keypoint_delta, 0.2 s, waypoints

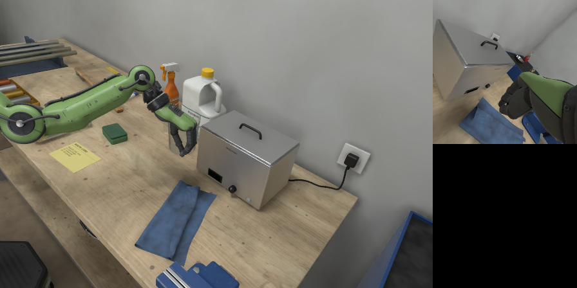R -37 493 686, 10 99 -13, 96 -13 -24, 0, tips 15 42 124, 22 51 126, 4 49 125, -12 51 122. Camera 663, 6 56 83, 99 -11 0

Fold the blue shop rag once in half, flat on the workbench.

R500502500500499499500499499t500503499i499498499m500500500r500500500
